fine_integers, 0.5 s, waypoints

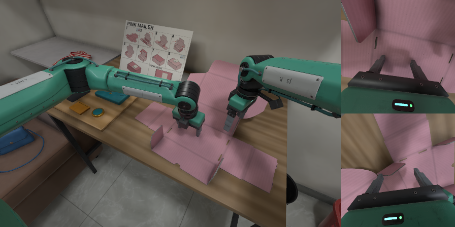R 689 -158 95, -4 1 -100, -96 26 4, 88. L 628 -9 16, 22 0 -98, -1 -100 0, 73. Base. Camera 228 -169 523, 61 38 -70, 53 -85 0
68907,-15773,9492,18882,-24743,-524,8840,62822,-898,1648,31201,-204,3396,7337,0,0,0

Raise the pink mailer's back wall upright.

64257,-15736,9620,18786,-24661,-679,8738,62923,-812,279,31145,-77,3325,7363,5,10,1
